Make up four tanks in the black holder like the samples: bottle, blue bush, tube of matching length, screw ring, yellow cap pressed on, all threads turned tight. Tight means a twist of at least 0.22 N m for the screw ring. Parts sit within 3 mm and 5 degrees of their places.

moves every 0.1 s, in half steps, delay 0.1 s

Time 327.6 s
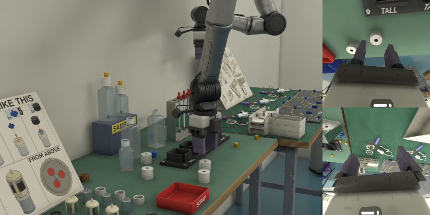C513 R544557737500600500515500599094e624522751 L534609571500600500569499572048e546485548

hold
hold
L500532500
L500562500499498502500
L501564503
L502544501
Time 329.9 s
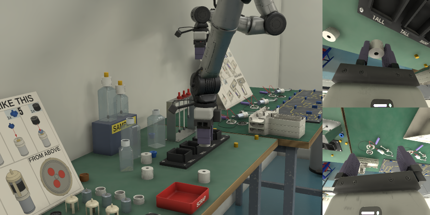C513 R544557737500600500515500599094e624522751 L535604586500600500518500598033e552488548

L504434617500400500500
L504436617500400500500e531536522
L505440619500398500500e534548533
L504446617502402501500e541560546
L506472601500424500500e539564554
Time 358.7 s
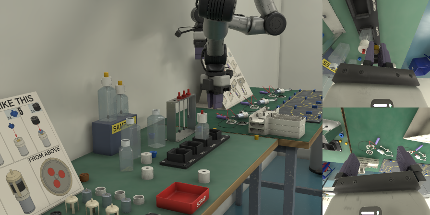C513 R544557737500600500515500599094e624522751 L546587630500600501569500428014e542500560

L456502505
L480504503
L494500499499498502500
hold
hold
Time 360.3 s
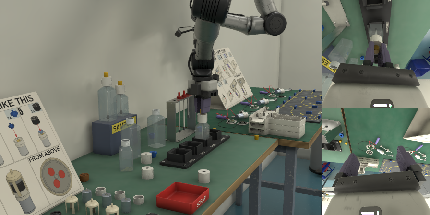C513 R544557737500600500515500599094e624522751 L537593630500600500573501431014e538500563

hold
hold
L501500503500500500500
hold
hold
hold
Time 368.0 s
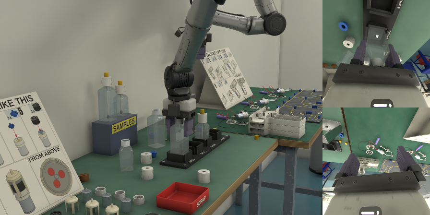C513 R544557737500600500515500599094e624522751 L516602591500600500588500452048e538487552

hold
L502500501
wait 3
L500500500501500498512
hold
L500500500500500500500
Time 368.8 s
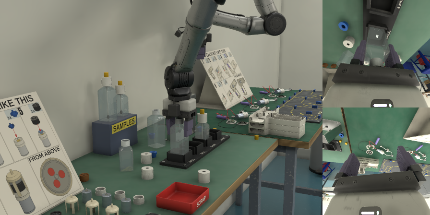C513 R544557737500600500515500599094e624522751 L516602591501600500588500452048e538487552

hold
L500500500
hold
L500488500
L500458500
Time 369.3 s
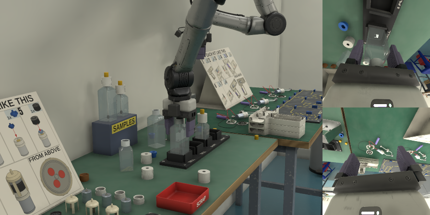C513 R544557737500600500515500599094e624522751 L516601591501600500588499452060e538487552

L495426502
L484406507
L466412520
L435448539
L415498551500500500500
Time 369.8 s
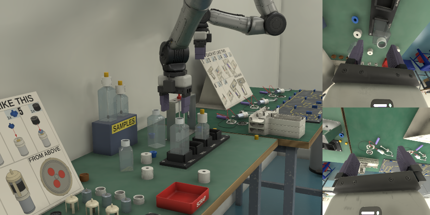C513 R544557737500600500515500599094e624522751 L511582594500600500588500452060e538476545

L420548550
L441582536
L465602522
L483604511
L496588503
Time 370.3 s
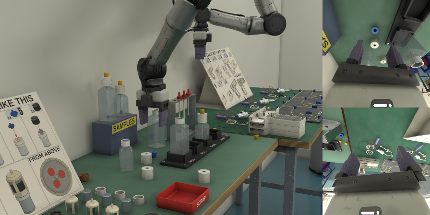C513 R544557737500600500515500599094e624522751 L494599604501600500588499452060e528490559

L500560500
L501528498
hold
L501500498
hold
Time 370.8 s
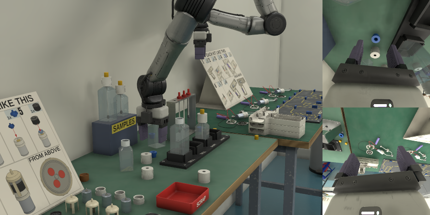C513 R544557737500600500515500599094e624522751 L494610604500600500588500452060e527499567

L500510500500500500479
L500536500
L500556500
L502552501
L500534500
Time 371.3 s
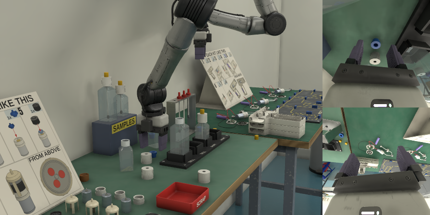C513 R544557737500600500515500599094e624522751 L494618604501600500588499452058e527503572

L499514497
hold
hold
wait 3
L500500500500500500479
hold
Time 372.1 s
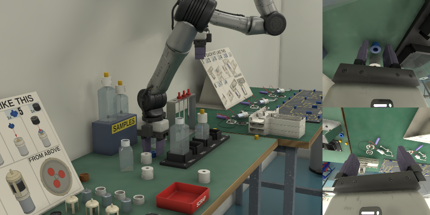C513 R544557737500600500515500599094e624522751 L494621604500600500588500452039e527506575

hold
hold
hold
hold
L500488500
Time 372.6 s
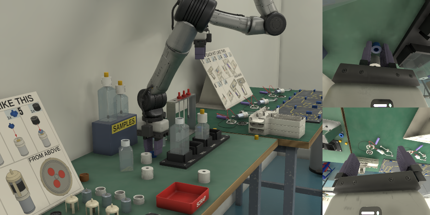C513 R544557737500600500515500599094e624522751 L494621604500600500588500452024e527506575

L500456500500500500492
L501420498
L507396492
L521388487e510422423
L540390477
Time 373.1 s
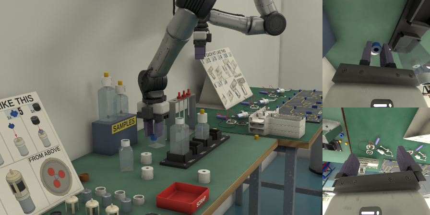C513 R544557737500600500515500599094e624522751 L495603603500600500588500452024e528497564

L557400467
L573416458
L577438456
L567474462
L546500475
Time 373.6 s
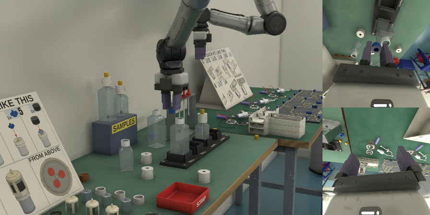C513 R544557737500600500515500599094e624522751 L512581593500600500588500452024e537476546

L522506489
hold
hold
hold
L500514500
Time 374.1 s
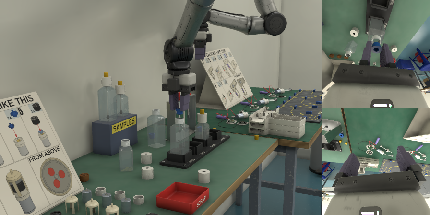C513 R544557737500600500515500599094e624522751 L516582591500600500588500452024e540473544

L500528500
L500532500
L501528498
L501516498
hold
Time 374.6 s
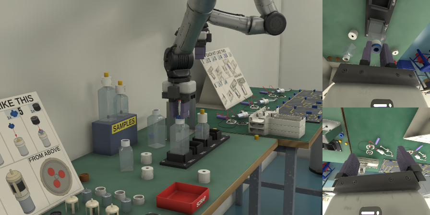C513 R544557737500600500515500599094e624522751 L516588591500600500588500452024e539478546

hold
L502502501500500500511
hold
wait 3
L499500502
L500482509
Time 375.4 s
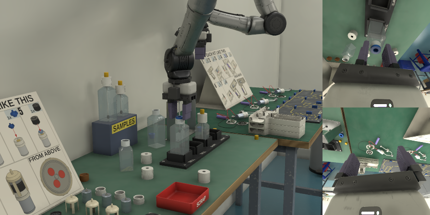C513 R544557737500600500515500599094e624522751 L516588591500600500588500452035e539478546

L501452523
L502444554
L508462593
L511482625
L511490634
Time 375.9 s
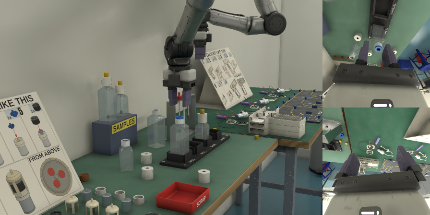C513 R544557737500600500515500599094e624522751 L516580599500600500588500452035e538478546

L510490631e469574560
L511490629e466574570
L509490628
L511492629
L511492629
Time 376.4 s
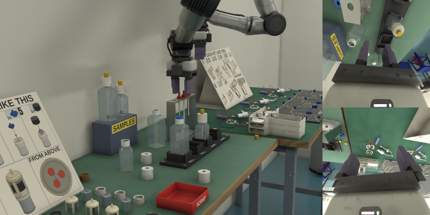C513 R544557737500600500515500599094e624522751 L520576637500600500588500452035e531498563

L511490629
L510490618
L509494596
L506496560
L502498526
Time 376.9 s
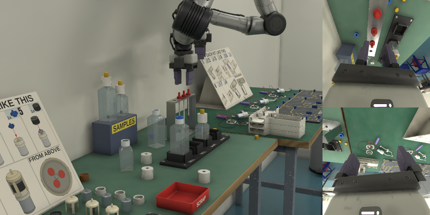C513 R544557737500600500515500599094e624522751 L523574669500600500588499452035e526513589

hold
hold
hold
L500526500502500501487
L499548497
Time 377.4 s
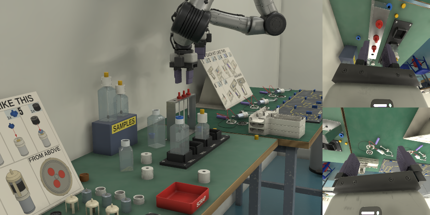C513 R544557737500600500515500599094e624522751 L523574672500600500588500452035e525514592

L502550496
L501536498
L500518500
hold
hold
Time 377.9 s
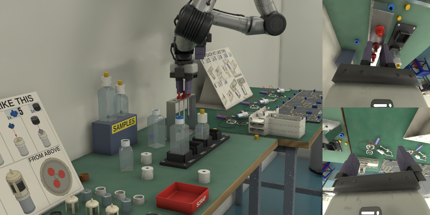C513 R544557737500600500515500599094e624522751 L523584672500600500588500452022e528516593

hold
hold
L500500500500500500478
hold
hold
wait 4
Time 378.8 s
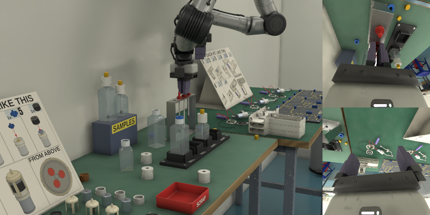C513 R544557737500600500515500599094e624522751 L523584672500600500588500452007e528516593

hold
L500480500
L500446500
L498412499
L498388499
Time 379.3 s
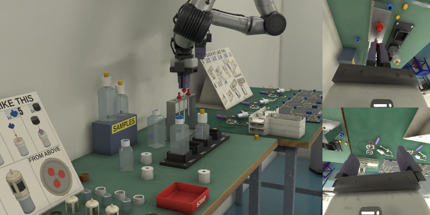C513 R544557737500600500515500599094e624522751 L523578672500600501588500452007e527515592

L500376500
L500374500498498499500
L499384481498484499500
L495400451500464500500
L494430416500450500500
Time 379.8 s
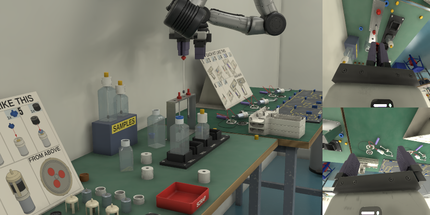C513 R544557738500600500515500599094e624522751 L523547671500600501590500456007e520510589

L492470390498446499500
L491496376498444499500
L489506371498444499500
L490506373500446500500e559400382
L490506373499446502500
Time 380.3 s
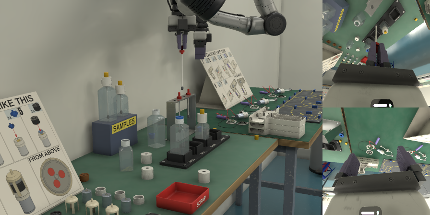C513 R544557737500600500515500599094e624522751 L520539639500600500600500509007e532496562

L488506372499446502500
L490508373500446500500
L489510375500446500500
L489514375500446500500
L491524392500454500500
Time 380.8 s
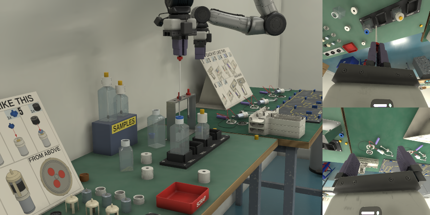C513 R544557737500600500515500599094e624522751 L517541606500600500583500556007e545464538

L492534423500468500500
L496532457500482500500
L500518484
hold
hold
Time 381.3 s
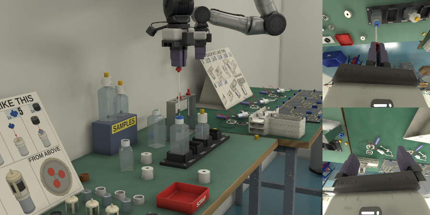C513 R544557737500600500515500599094e624522751 L516547591500600500569500572007e548451535

hold
hold
L502512501
L504526502
L504534502
L502536501
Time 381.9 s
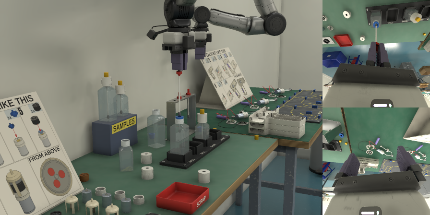C513 R544557737500600500515500599094e624522751 L516551591500600500569500572007e548453535

L500548500
L500564500
L499578502
L499582502
L500584500
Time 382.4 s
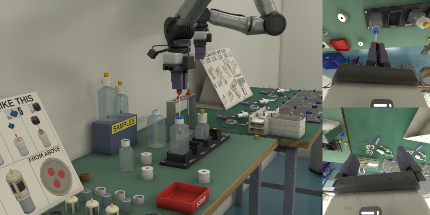C513 R544557737500600500515500599094e624522751 L516567591500600500569500572007e549466538

L501580498
L500560500
L498538499
L498518499
hold
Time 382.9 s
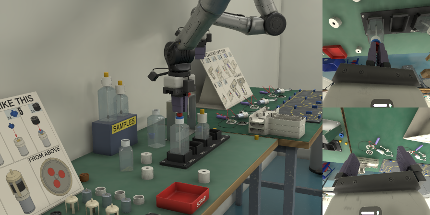C513 R544557737500600500515500599094e624522751 L516584591500600500569500572007e550480544

hold
hold
L500500500500498500540
L500500500500498500540
L500500500500500500540
L500500500500500500540
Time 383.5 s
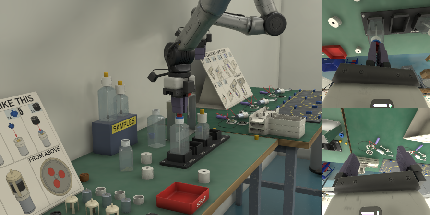C513 R544557737500600500515500599094e624522751 L516584591500600500569500573007e550480544

L500500500500500500538
hold
hold
hold
hold
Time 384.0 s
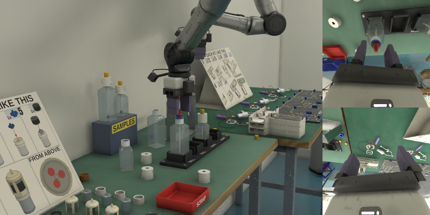C513 R544557737500600500515500599094e624522751 L516584591500600500569500573048e550480544

hold
L506492497500494500500
L517478486500480500500
L535490469500458500500
L554524452500432500500
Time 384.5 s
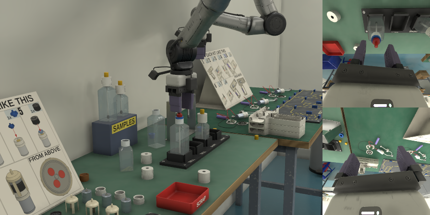C513 R544557737500600500515500599094e624522751 L518581589499600500561501579048e551478543

L563550439500416500500
L558558432500412500500
L543560423500412500500e529510502
L528560417500410500500
L514560412500410500500
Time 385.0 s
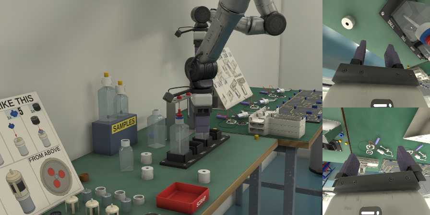C513 R544557737500600500515500599094e624522751 L531593574500600500496500600048e559477541

L504558411500412500500
L495550417500424500500
L489540432500448500500
L493526455499472502500
L497512480499488502500
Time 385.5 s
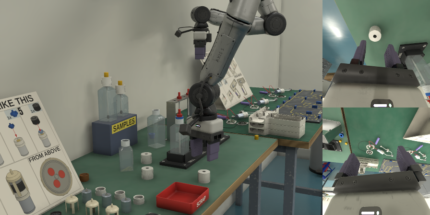C513 R544557737500600500515500599094e624522751 L532608550500600500429500571048e562486545

L500502496
hold
hold
L500532500
L500560500
